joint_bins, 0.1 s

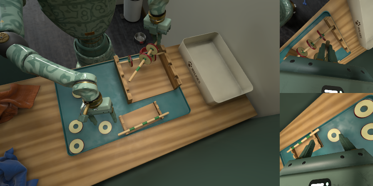R joints 101 9 -89 59 87 -76 -87, 734 -46 901, 52 9 -85, -23 -94 -24, 80. L joints 140 62 -114 127 129 -110 47, 451 302 989, 20 17 -97, 74 62 26, 10. Torso joints 223. Base. Camera 843 -2 1527, -28 22 -93, 34 93 12

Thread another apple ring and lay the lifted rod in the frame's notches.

126 124 120 126 114 127 136 186 128 128 128 128 128 128 128 0 128 128 128 128
